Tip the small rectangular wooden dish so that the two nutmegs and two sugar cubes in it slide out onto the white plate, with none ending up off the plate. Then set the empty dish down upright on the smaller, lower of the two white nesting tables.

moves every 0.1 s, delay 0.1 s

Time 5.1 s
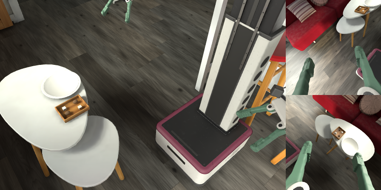C549 R472647488467566433408492538100e540577533 L575647342423563493494505600100e660592383

hold
R500501500 L500501500
R500503500e500503500 L500503500e500503500
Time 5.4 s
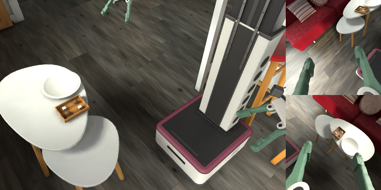C549 R472647488467566433408492538100e540577533 L575647342423563493494505600100e660592383

R500507500e500507500 L500507500e500507500
R500510500e500510501 L500510500e501511499
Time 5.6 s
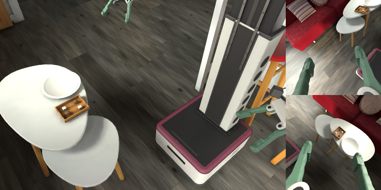C549 R472648488467566433408492538100e540578533 L575648342423563493494505600100e660593383

R500513500e500513501 L500513500e501514499
R500516500e500516500 L500516500e500516500
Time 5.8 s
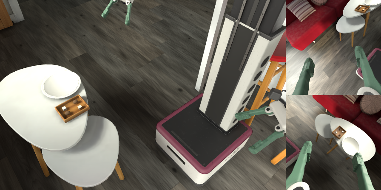C549 R472650488467566433408492538100e540580533 L575651342423563493494505600100e660596383

R500519500e500519499 L500519500e499518500
R500522500e500522498 L500522500e498521501
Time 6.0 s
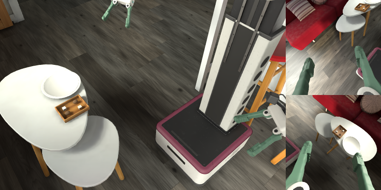C549 R472654488467566433408492538100e540584533 L575655342423563493494505600100e660599383

R500525500e500524497 L500525500e497523502
R500523500e500523498 L500523500e498522501
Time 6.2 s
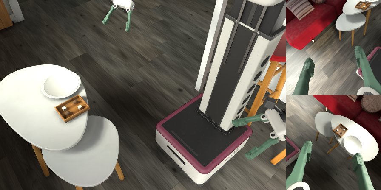C549 R472660489467566433408492538100e540589532 L575660342423563493494505600100e660604383

R500519500e500520500 L500519500e500520500
R500518500e500518501 L500518500e501519499
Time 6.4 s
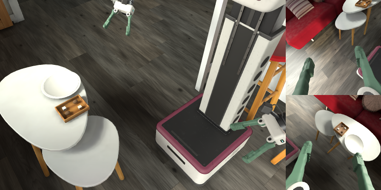C549 R472665488467566433408492538100e540594532 L575665342422563493494505600100e659609383

R500520500e500520500 L500521500e500520500
R500521500e500521499 L500521500e499521500
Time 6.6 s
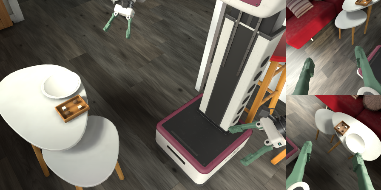C549 R472669489467566433408492538100e540598532 L575669342423563493494505600100e659613383

R500519500e500520500 L500519500e501519500
R500519500e500519500 L500519500e501519500
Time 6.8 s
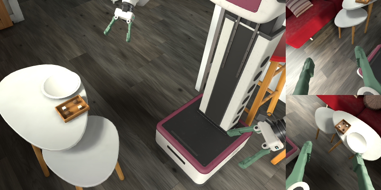C549 R472674489467566433408492538100e540603532 L575674342423563493494505600100e659618383

R500519500e500519500 L500519500e501519500
R500520499e500520500 L500520500e500520500
